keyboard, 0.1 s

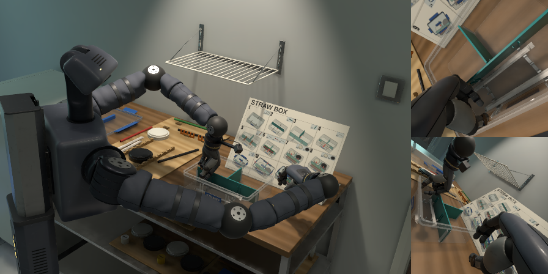R 314 789 1307, -16 87 47, -29 -50 82, 26, tips 15 26 124, 24 67 125, 6 67 125, -10 40 66, -22 39 59. L 39 850 1434, -47 82 -32, -39 -52 -76, 6, tips 15 -32 124, 15 -62 126, 7 -45 66, -10 -42 59, -22 -41 53. Base. Camera 1705, 3 43 90, 100 -6 0

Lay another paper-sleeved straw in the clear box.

L> d3 r6 w2 z2
